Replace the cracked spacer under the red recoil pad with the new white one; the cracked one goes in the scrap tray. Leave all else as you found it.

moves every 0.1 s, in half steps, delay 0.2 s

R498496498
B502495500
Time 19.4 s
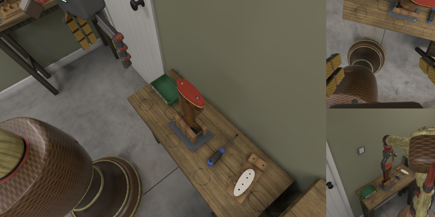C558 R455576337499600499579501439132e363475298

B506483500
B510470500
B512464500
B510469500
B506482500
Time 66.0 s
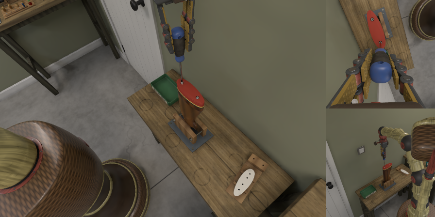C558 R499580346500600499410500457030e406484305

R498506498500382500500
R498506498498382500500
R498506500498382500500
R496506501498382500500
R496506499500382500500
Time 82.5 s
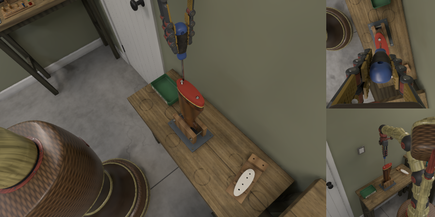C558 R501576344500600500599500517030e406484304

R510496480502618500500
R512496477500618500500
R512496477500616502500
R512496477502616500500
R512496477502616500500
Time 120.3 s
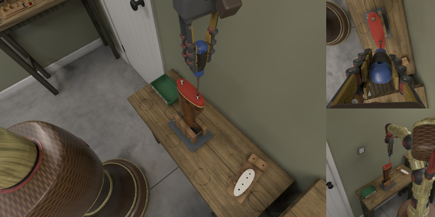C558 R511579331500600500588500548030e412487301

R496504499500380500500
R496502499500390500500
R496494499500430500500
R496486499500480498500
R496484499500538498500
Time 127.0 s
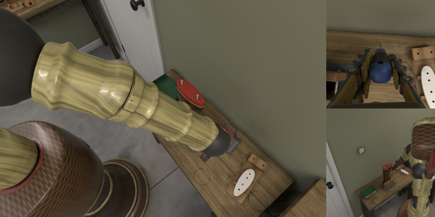C558 R542670314536587534568500426030e447529289

R466554472476500523500
R467556476476500523500
R469556478478500523500
R474558481478498523500
R478556484478498523500
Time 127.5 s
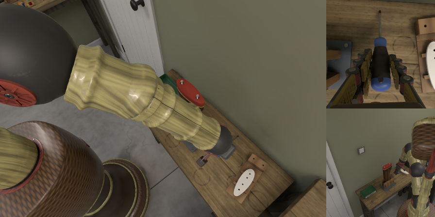C558 R533684306519597517567500426031e457534292

R484548489482500520500
R489540494485500515500
R491526498490498510500
R494514499493498506500
R496504499496500503500
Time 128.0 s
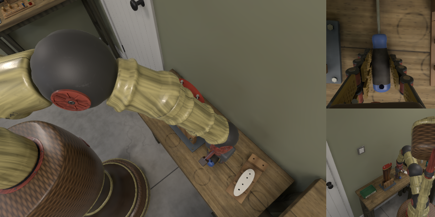C558 R530697303503600503567500426031e463544295

R496500499498500502500
hold
hold
R498498500498500502516
hold
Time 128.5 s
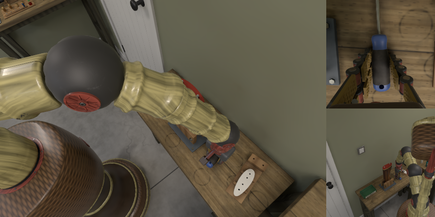C558 R529699303501600500568500426030e464547296

hold
hold
hold
hold
hold
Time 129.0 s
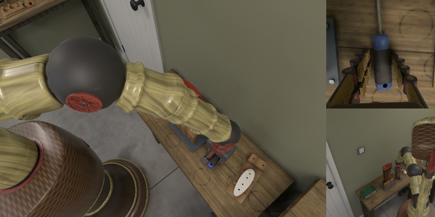C558 R529699303500600500568500426043e464547296

hold
R498484498
R498468498500498498500
R498440500500490498500
R494418501500478500518
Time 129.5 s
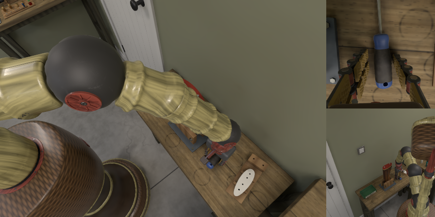C558 R530697303500600500568500427046e463545296

R496398501500460500500
R496390501500442500500
R497384505500430500500
R493384507498426502500
R492382510498424502500
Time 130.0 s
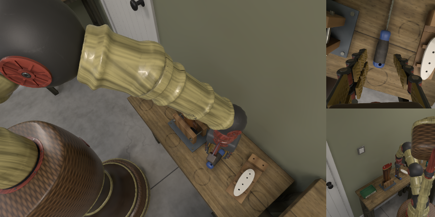C558 R529672303501600500592499460056e455526296

R488384513498422500500
R487384515500422500500
R483384518500424502500
R482386522498432502500
R477390529498442500500
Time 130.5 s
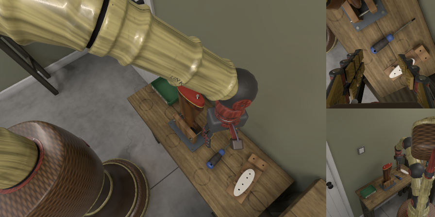C558 R527645306501600500597499523064e445512296

R473392536500458500500
R468396541500476502500
R461404549500490502500
R457414560
R451432571
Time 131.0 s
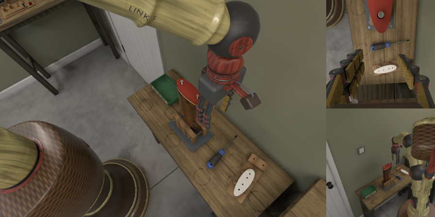C558 R521617315501600500581500559064e430497298

R444454579
R444488577
R450518567
R464546546
R481558526
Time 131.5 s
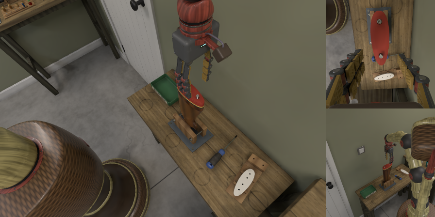C558 R508606334501600499581500559064e418489304

R490556510
R495544503
R496524501
R496512499
hold
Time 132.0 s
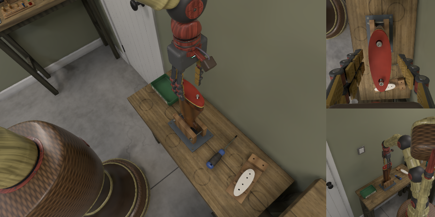C558 R505620340500600500581500559064e421493308

hold
hold
R498496500
R500496502500498500470
hold
hold
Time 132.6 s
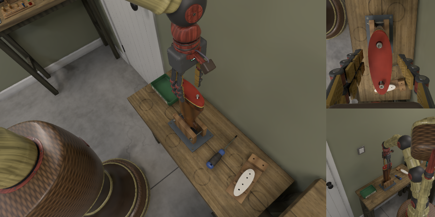C558 R505621340500600500581500559064e422494308

hold
hold
hold
hold
hold
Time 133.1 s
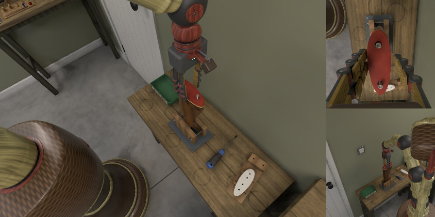C558 R505621340500600500580500560043e422494308

hold
hold
R498496502500500498492
hold
hold
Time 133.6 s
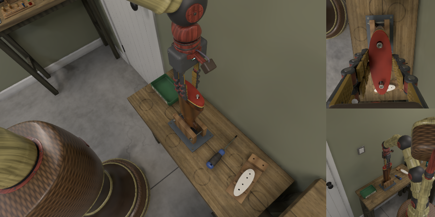C558 R504621340500600500580501560040e422494309

hold
hold
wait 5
R500492502
R500486502
R500478502
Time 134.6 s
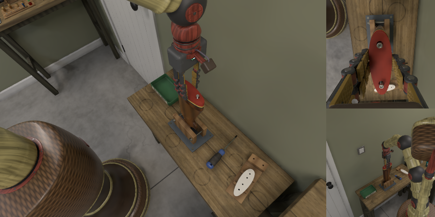C558 R504621340500600499580501560040e422494309

R500474502
R498476500
R496482499
R496482499
R498480498
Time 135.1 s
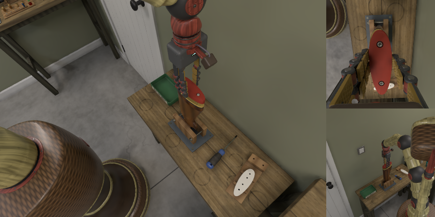C558 R505617340500600500580500560040e420492308

R498480500
R496480501
R485476499
R471472496
R446484495
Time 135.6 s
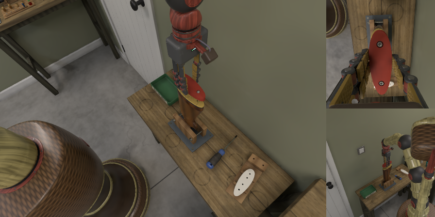C558 R505613340500600500580500560040e419491308

R424506497
R413532501500500502500
R409550504
R415566511
R420574516
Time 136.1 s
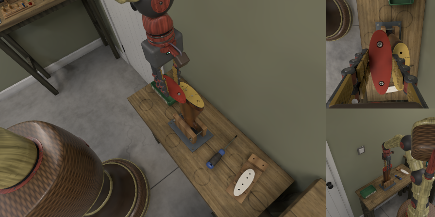C558 R488615340500600500580500560040e409486306

R429580521
R435584523
R444588528
R453592530
R464596532
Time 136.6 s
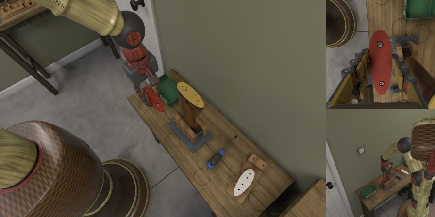C558 R469637345500600499580501560040e407488310

R470598533
R478600531
R483602526
R490602522
R495600517
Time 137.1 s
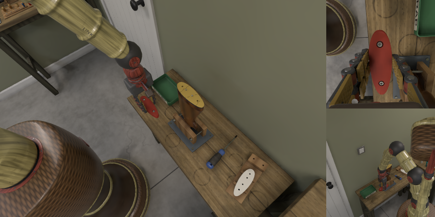C558 R460667354499600499580501560040e420505326

R498592511
R499580504
R500562500
R500546500
R502532500
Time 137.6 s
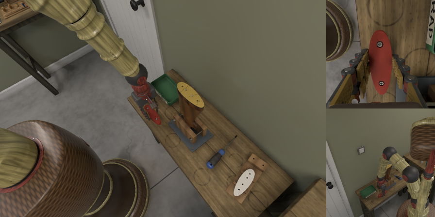C558 R459691357499600499580501560040e430523336

R500526498
R500518498
R498512498
hold
hold
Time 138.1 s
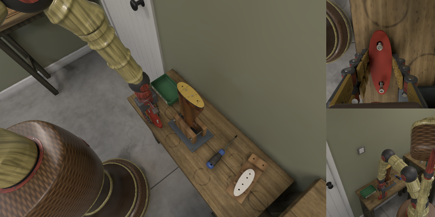C558 R460698357500600500580500560040e432528338

R500498500502500500524
hold
hold
R498500500500500500500
hold
